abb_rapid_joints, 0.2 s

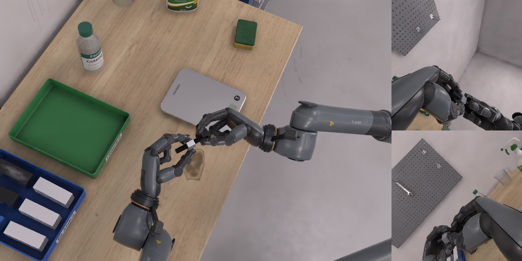R joints 58 36 -49 112 -150 26 -54, 481 209 272, -11 99 -6, 99 11 3, 7, tips 17 37 122, 25 60 123, 6 61 123, -14 43 57. L joints 11 117 -47 133 76 63 72, 473 254 262, 23 -97 1, -82 -19 -54, 13, tips 17 -34 123, 26 -69 125, 6 -57 123, -14 -42 56. Torso joints 656. Camera 88 456 1223, 39 -22 -89, -35 -93 8
T_ROB_R: MoveAbsJ [58.2,36.2,-49.4,111.5,-149.5,26.4,-53.8], vmax, fine, tool0;
T_ROB_R: g_MoveTo 7.3;
T_ROB_R: Set_thumb [16.7,36.8,122.2];
T_ROB_R: Set_index [24.8,60.4,123.1];
T_ROB_R: Set_middle [5.6,60.7,123.4];
T_ROB_R: Set_ring [-13.6,43.1,56.8];
T_ROB_L: MoveAbsJ [10.7,117.2,-46.6,133.4,76.4,63.4,72.4], vmax, fine, tool0;
T_ROB_L: g_MoveTo 12.6;
T_ROB_L: Set_thumb [16.6,-33.9,122.5];
T_ROB_L: Set_index [25.5,-68.9,124.7];
T_ROB_L: Set_middle [5.6,-57.2,123.0];
T_ROB_L: Set_ring [-13.5,-42.5,56.4];
Set_torso [656.0];

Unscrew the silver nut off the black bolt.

T_ROB_R: MoveAbsJ [63.2,37.6,-50.8,109.7,-135.6,32.0,-52.5], vmax, fine, tool0;
T_ROB_R: g_MoveTo 0.3;
T_ROB_R: Set_thumb [19.7,57.8,113.3];
T_ROB_R: Set_index [23.8,47.2,117.7];
T_ROB_R: Set_middle [5.6,52.1,119.4];
T_ROB_R: Set_ring [-13.5,43.2,56.8];
T_ROB_L: MoveAbsJ [10.5,109.6,-46.2,127.9,68.6,68.0,63.7], vmax, fine, tool0;
T_ROB_L: g_MoveTo 33.2;
T_ROB_L: Set_thumb [16.6,-21.9,123.5];
T_ROB_L: Set_index [26.5,-78.9,124.7];
T_ROB_L: Set_middle [5.6,-72.2,124.0];
T_ROB_L: Set_ring [-13.5,-41.5,61.4];
